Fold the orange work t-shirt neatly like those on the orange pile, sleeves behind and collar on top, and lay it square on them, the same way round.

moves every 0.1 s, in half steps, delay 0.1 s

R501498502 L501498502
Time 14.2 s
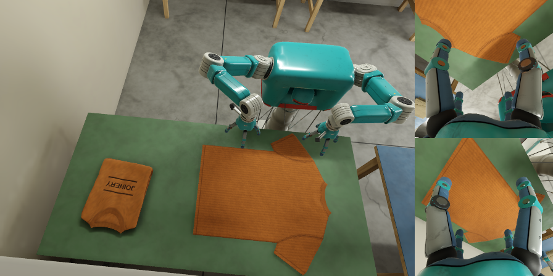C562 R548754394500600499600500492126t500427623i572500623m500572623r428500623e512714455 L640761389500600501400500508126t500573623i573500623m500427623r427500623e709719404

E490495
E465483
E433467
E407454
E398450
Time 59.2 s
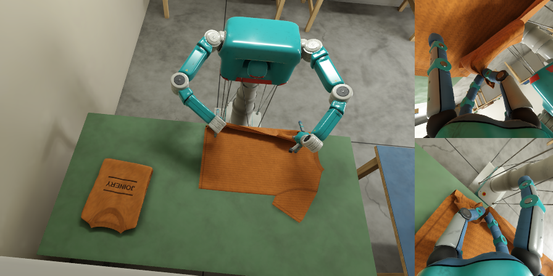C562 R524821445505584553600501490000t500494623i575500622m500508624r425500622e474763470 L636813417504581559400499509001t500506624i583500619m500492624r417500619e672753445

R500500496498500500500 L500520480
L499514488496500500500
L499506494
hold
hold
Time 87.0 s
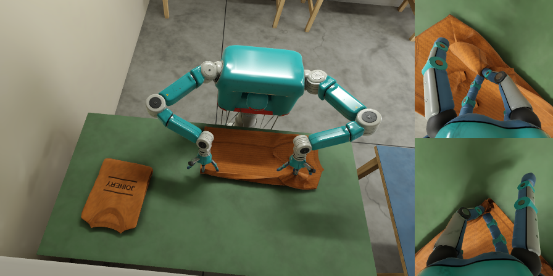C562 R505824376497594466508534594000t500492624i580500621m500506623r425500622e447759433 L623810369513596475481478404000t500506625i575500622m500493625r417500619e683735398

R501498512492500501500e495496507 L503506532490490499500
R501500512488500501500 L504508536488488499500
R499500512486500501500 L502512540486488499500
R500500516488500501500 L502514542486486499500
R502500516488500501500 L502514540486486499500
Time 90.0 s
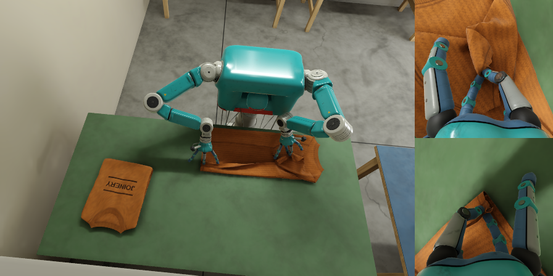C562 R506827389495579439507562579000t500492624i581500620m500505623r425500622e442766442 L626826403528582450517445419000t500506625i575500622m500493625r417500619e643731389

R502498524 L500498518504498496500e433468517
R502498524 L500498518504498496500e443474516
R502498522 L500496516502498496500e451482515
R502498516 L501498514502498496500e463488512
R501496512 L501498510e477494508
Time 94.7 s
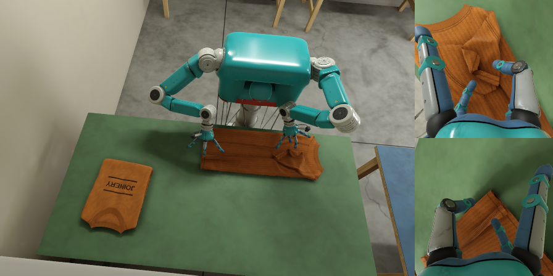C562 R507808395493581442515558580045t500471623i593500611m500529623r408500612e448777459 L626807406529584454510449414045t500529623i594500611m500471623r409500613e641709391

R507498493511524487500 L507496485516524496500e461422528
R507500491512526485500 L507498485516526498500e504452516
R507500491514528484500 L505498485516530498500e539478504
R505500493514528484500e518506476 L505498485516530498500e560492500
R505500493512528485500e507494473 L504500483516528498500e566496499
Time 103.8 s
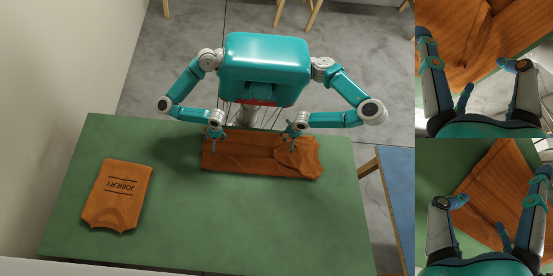C562 R520814417500600500600500490069t500459623i593500611m500541623r408500612e458781448 L625814422501599514400501501060t500536623i594500611m500464623r409500613e675713395

B499500475
L499498504 B499499469
L498498502 B499498463
B499497458
B499496452
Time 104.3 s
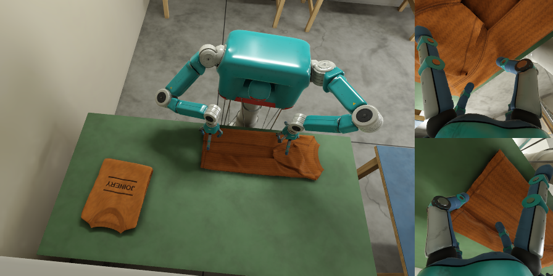C562 R513814425500600500598500479069t500459623i593500611m500541623r408500612e455781463 L618814418503599514401501512060t500536623i594500611m500464623r409500613e665713384

R499498502 B499495446
B498493441
B498491437
L500498500 B499490431
B499488426
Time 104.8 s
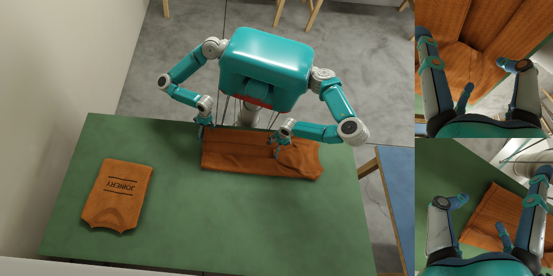C562 R504814441500600500591500459069t500459623i593500611m500541623r408500612e456781490 L606814411506599513406501533060t500536623i594500611m500464623r409500613e643713369

B499486423
B499484420
L498498501 B500482417
R498498501 B501480413
B502478413
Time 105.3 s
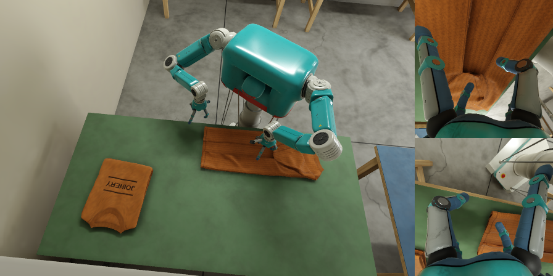C562 R498814465500600500575500434069t500459623i593500611m500541623r408500612e466781526 L585814407509599510419501559060t500536623i594500611m500464623r409500613e609713355

B502476418
B502473423
B501471425
B500468425
B500466425
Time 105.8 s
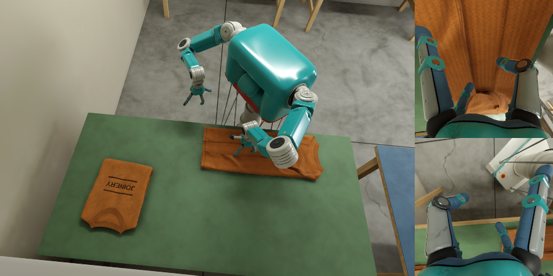C562 R496814489500600500551500414069t500459623i593500611m500541623r408500612e485781558 L562814407512599507442501581060t500536623i594500611m500464623r409500613e569713351

B500464422
B499462429
B499459437
B499456438
B499454443
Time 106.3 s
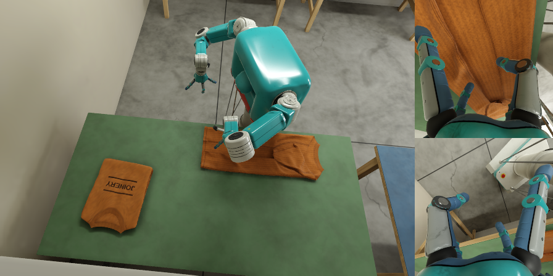C562 R503814513500600500522500402069t500459623i593500611m500541623r408500612e513781582 L540814414513599503469501595060t500536623i594500611m500464623r409500613e529713359

L500498502 B498452453
B498450460
B497448461
B497446465
R498498500 B497445470
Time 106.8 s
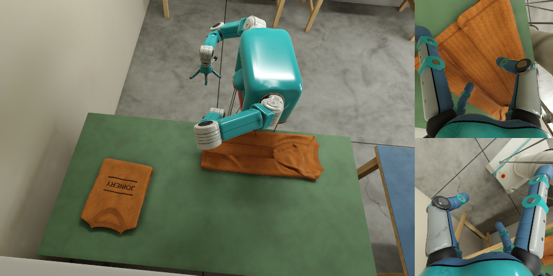C562 R509814527500600500501500400069t500459623i593500611m500541623r408500612e534781592 L526814423514599500490501599060t500536623i594500611m500464623r409500613e504713370

B496443475
B496442488
B496441486
B495441482
R502498502 B496440489
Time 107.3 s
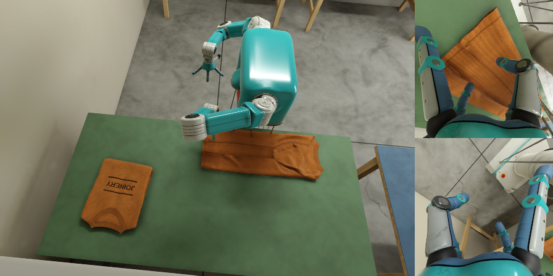C562 R512814531500600500494500400069t500459623i593500611m500541623r408500612e542781594 L521814426514599499497501600060t500536623i594500611m500464623r409500613e495713376

B495440487
L502498500 B489440488
B477440488
B463442479
B451443477
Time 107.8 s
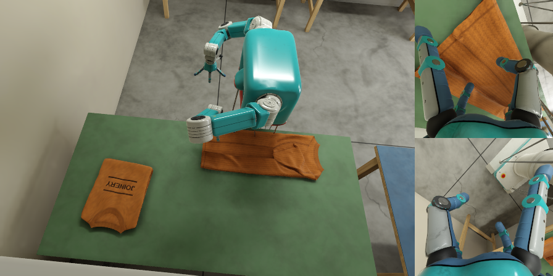C562 R520814530500600500496500400069t500459623i593500611m500541623r408500612e549781593 L531814425514599500495501600060t500536623i594500611m500464623r409500613e506713374

B444444476
B443446476
B445446475
B452447475
B463448475
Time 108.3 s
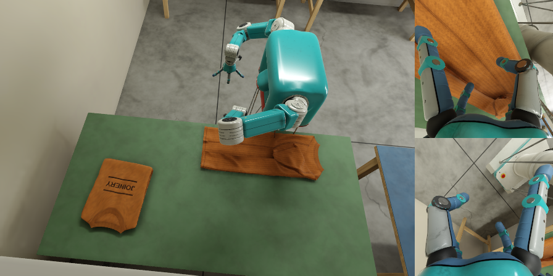C562 R549814528500600500496500400069t500459623i593500611m500541623r408500612e577781592 L560814423514599500495501600060t500536623i594500611m500464623r409500613e534713372

B478448475
B491448478
B497448488
B499448516
R502496496 B499447545
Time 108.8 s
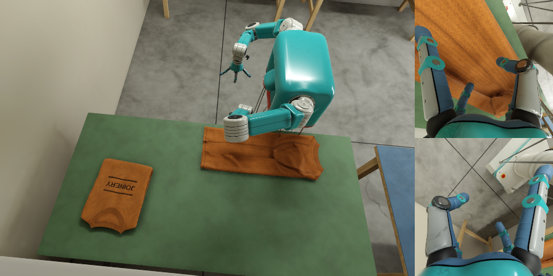C562 R553815529500600500496500400069t500459623i593500611m500541623r408500612e582781592 L564814424514599499496501600060t500536623i594500611m500464623r409500613e539713373

L506498494 B497449550
L502498498 B496453543
B497454548
B498455562
B497456572
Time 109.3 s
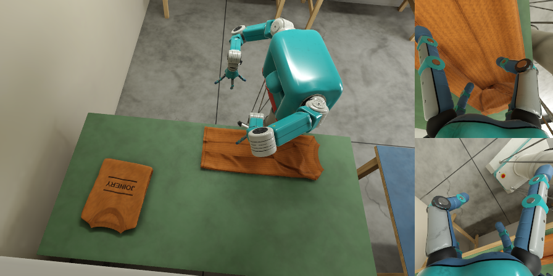C562 R545814514500600500517500401069t500459623i593500611m500541623r408500612e558781582 L578814414514599502474501597060t500536623i594500611m500464623r409500613e564713359

R498498498 L500498498 B495458575
B494462564
R502498501 B494466541
B495468534
B495469530
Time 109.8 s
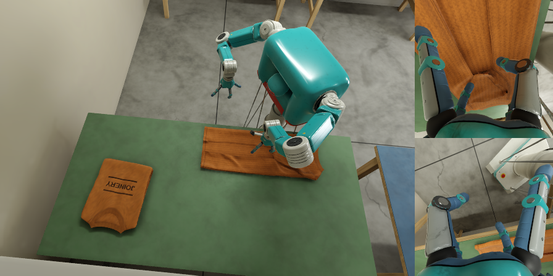C562 R539814497500600500540500408069t500459623i593500611m500541623r408500612e536781566 L595814407513599506452501588060t500536623i594500611m500464623r409500613e594713350

B496470519
hold
R501498503 L497498501
hold
hold
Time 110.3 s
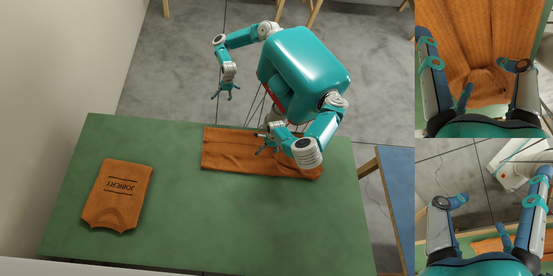C562 R539814494500600500543500410069t500459623i593500611m500541623r408500612e534781564 L597814407513599506449501586060t500536623i594500611m500464623r409500613e599713350

hold
hold
R498498495500498500500t500507500m500493500 L490496498500498500500t500496500m500505500r495500496 B500500500
R495496487500494500500t500512500m500488500 L479496493499494502500
R490496478500490500500t500512500m500488500e480484482 L466496489498492504500t500496500m500505500
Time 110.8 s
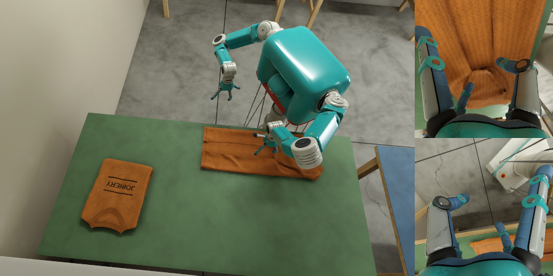C562 R537814493500600500545500410059t500464623i593500611m500537623r408500612e533781562 L594814406512599506448501585054t500534623i594500611m500466623r406500611e599713350

R490496474500488500500t500509498i502500498m500487497r497500497e471474478 L461494489497490503500t500496500m500505500
R487496470500486500500t500502500i503500497m500498500r496500496e475478473 L453492487497488503500t500498500m500504499
R483498466500484500500t500508498i503500498m500489497r497500497 L444494483498486504500t500488496i501500499m500517494r501500501
R482498463500482500500t500516494i501500499m500479491r499500499 L440496482498486504500t500497500i502500498m500505499r500500499
R486496463500482500500t500503499i503500497m500495499r496500497 L442496482498486504500t500490497i500500499m500514495r502500501
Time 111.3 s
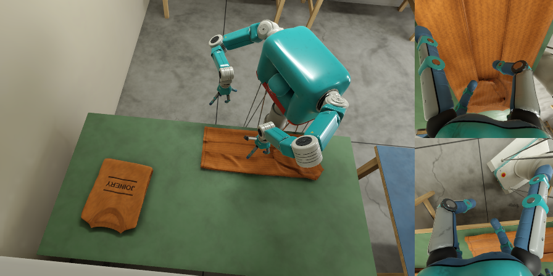C562 R534814484500600501557500418028t500478621i594500611m500520620r408500612e527776554 L581813402509600505438501579033t500525621i593500611m500479620r405500609e598711351

R487496466498484499500t500493502i503500497m500508503r497500497 L443496485496486505500t500504502i503500497m500493503r499500499
R485496465497484501500 L443496485496486505500r497500497
R483498464499482502500r497500497e480480467 L443496485497486503500i506500495r497500497e486500511
R484498462500482500500t500498501e476470467 L441496484498486504500r497500497e485500513
R485496465500484500500r497500497e480474467 L441496484498486505500i503500497r497500497
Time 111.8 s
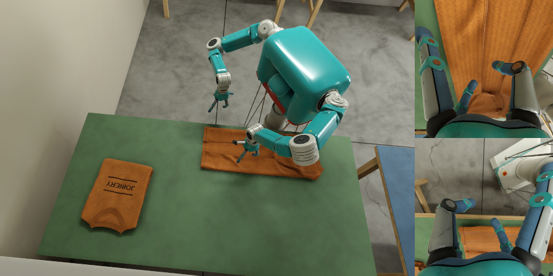C562 R529814474500600500569500428042t500471623i596500608m500528623r408500613e523772545 L565813397505600503428502570042t500528623i595500610m500473623r407500612e596711353

R485496465500484500500 L442496487496486505500
R486498463500484500500 L442496487496486505500i501500499m500499500
R485498465500484500500 L442496487498486505500i502500498
R485496465500482500500 L445498486498486504500i502500498
R486496463497482501500 L442498487497486503500i503500497
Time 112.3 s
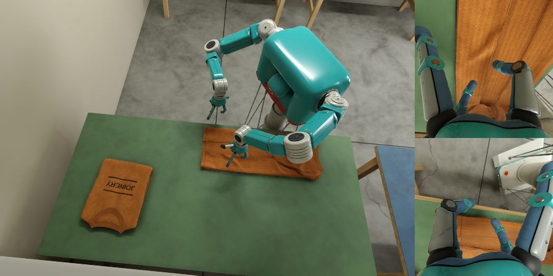C562 R525814465500600501580500440043t500471623i596500608m500528623r409500613e520769536 L549813393501600501420500560044t500528623i594500611m500471623r407500612e591714356

R488498464497484501500 L442498487498486504500
R487502466500484500500 L441500489499484502500
R486502463500482500500 L442502487500482500500
R486504463500482500500 L441504489500482500500
R488504464499484502500 L443506490499484502500
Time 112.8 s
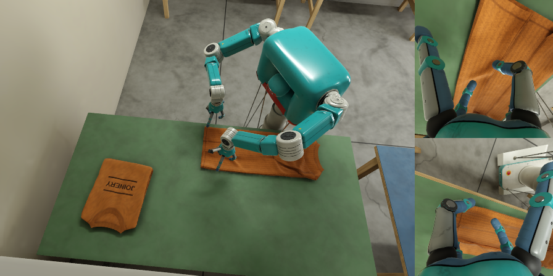C562 R521815454500600500588500453043t500471623i596500608m500528623r409500613e520767526 L532814390501600500411501546044t500528623i594500611m500471623r407500612e585720362

R488506464499484502500 L443508490499484502500
R488508464500484500500 L443508490500484500500
R488508464500484500500 L443508490500484500500
R489508466498484499500 L445508490499484502500
R489508471498486499500 L453508492499486502500
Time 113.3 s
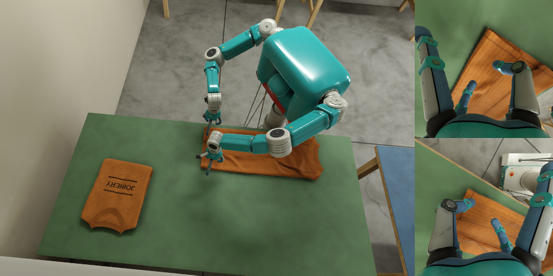C562 R517818444501600500595500467043t500471623i596500608m500528623r409500613e521765517 L516817387501600500405501532044t500528623i594500611m500471623r407500612e579730370

R493504477499488502500 L465506495499488502500
R497502483499492502500 L473502497499492502500
R499500493 L487500499
hold
hold
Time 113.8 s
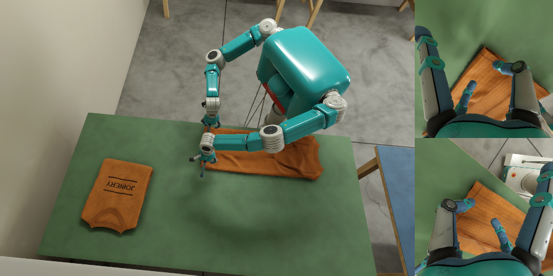C562 R516819441500600500596500473043t500471623i596500608m500528623r409500613e522764513 L510819386500600500404500527044t500528623i594500611m500471623r407500612e576735376

hold
hold
hold
L503494499
hold
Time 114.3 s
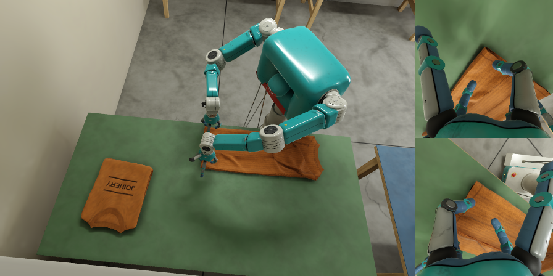C562 R516819441500600500596500473043t500471623i596500608m500528623r409500613e522764513 L510819386500600500404500527044t500528623i594500611m500471623r407500612e576735376

L502496501
hold
hold
R500500500 L502502501
R500506500 L504508502
R502514501 L503514503
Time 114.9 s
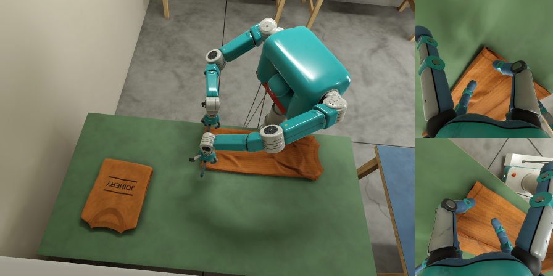C562 R515820441500600500596500473043t500471623i596500608m500528623r409500613e522764513 L511820386500600500404500527044t500528623i594500611m500471623r407500612e576736376

R502518501 L503518503
R500520500 L503522503
R500522500 L503526503
R499524502 L504526502
R500524500 L502524501
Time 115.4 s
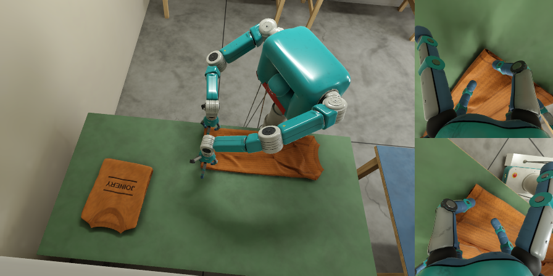C562 R515826441500600500596500473043t500471623i596500608m500528623r409500613e524767512 L511827386500600500404500527044t500528623i594500611m500471623r407500612e576741378

R502522501 L502524501
R502520501 L502522501
R502514501 L502514501
R502510501 L502510501
L500504500
